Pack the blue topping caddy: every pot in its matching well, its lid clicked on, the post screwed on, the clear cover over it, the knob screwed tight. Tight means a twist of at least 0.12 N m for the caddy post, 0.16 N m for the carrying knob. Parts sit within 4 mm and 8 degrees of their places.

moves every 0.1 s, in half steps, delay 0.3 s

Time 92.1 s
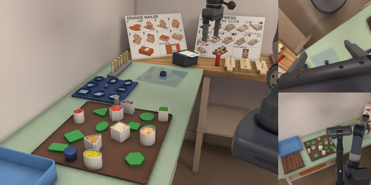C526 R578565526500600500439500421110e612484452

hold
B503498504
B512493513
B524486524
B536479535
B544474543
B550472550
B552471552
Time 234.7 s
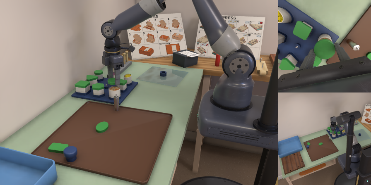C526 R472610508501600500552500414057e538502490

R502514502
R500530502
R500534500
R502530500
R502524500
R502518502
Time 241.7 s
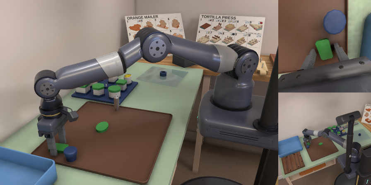C526 R434631416501600500483500402053e510549445

hold
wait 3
R502480500
R502460502500502500500
R505438503500506500500
R506424511500512500500
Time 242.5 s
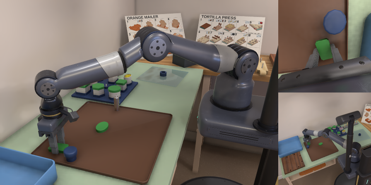C526 R434631416500600500483500402035e510549445

R510424531498520500500
R517440558500530498500
R521462584500536498500
R527480601500538500500
R528490607500540500500
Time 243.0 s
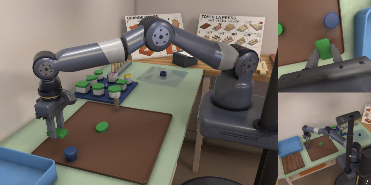C526 R435615419500600500474500404035e513539448

R528492607500540500500
R528494607500540500500
R530494608502540500500
R530492608502540500500
R528492607500540500500
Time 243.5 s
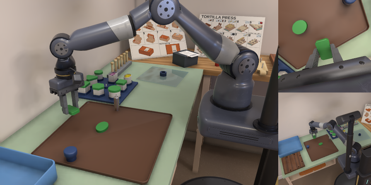C526 R440610445500600499441499419035e519522462

R528494607500540500500
R528494607500540500500
R530492606500540500500
R530494606502540500500
R528494607502540500500
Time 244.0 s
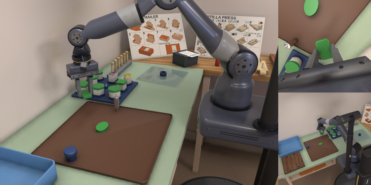C526 R447608475500600499415500448035e524513476

R528494607500538500500
R528492607500538500500
R528492607500540500500
R528494607500540500500
R528494607502540500500
